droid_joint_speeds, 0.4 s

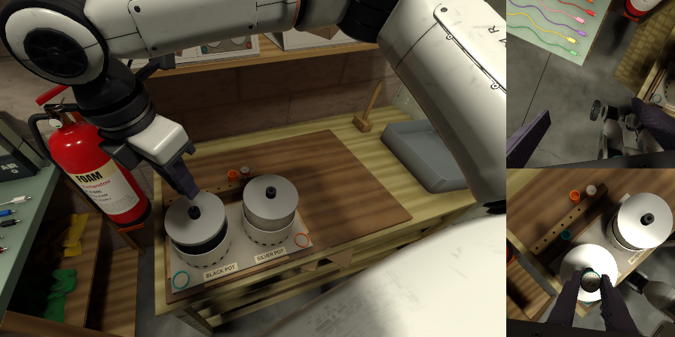R joints 113 10 -98 97 105 -93 143, 414 -27 1023, 10 -17 -98, -86 -51 0, 30. L joints 145 68 -111 106 -62 113 -115, 350 360 1158, 0 0 -100, 42 -91 0, 128. Torso joints 360. Base. Head -26 47. Camera 142 -35 1329, 61 -30 -73, -44 -90 0

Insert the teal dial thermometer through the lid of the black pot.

[-0.09, -0.01, -0.07, 0.05, -0.10, 0.08, 0.06, 0.80, 0.00, 0.00, 0.00, 0.00, 0.00, 0.00, 0.00, 0.00, 0.000, 0.000, 0.000, 0.000, 0.00, 0.00]
